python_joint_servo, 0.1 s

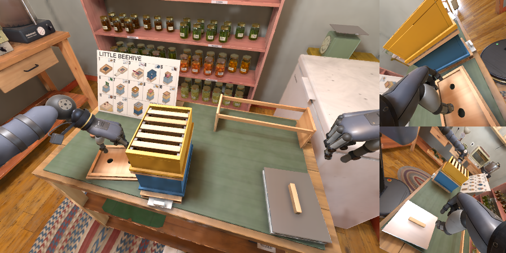R joints -24 70 51 119 115 -97 -47, 323 -387 1072, 0 0 -100, 31 95 0, 9, tips 15 30 125, 15 65 125, 6 43 74, -10 40 66, -21 39 60. L joints 64 48 -69 81 107 -73 -69, 540 213 899, 0 0 -100, 6 100 0, 46, tips 15 -5 125, 15 -89 126, 6 -43 74, -10 -40 66, -21 -39 60. Torso joints 707. Base. Camera 130 -9 1420, 69 -8 -72, -12 -99 0
right.servo_j([-0.425, 1.217, 0.890, 2.077, 2.012, -1.695, -0.820])
right.gripper.move(0.009)
right.move_thumb(0.015, 0.030, 0.125)
right.move_index(0.015, 0.065, 0.125)
right.move_middle(0.006, 0.043, 0.074)
right.move_ring(-0.010, 0.040, 0.066)
right.move_little(-0.021, 0.039, 0.060)
left.servo_j([1.114, 0.832, -1.207, 1.411, 1.874, -1.272, -1.207])
left.gripper.move(0.046)
left.move_thumb(0.015, -0.005, 0.125)
left.move_index(0.015, -0.089, 0.126)
left.move_middle(0.006, -0.043, 0.074)
left.move_ring(-0.010, -0.040, 0.066)
left.move_little(-0.021, -0.039, 0.060)
torso.move(0.707)
base.move(0.000, 0.000, 0.000)

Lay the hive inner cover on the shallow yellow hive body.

right.servo_j([-0.426, 1.216, 0.891, 2.078, 2.012, -1.697, -0.820])
right.move_index(0.015, 0.064, 0.125)
right.move_middle(0.006, 0.043, 0.073)
left.servo_j([1.061, 0.789, -1.207, 1.313, 1.869, -1.280, -1.357])
left.gripper.move(0.047)
left.move_thumb(0.015, -0.004, 0.125)
left.move_ring(-0.010, -0.040, 0.067)
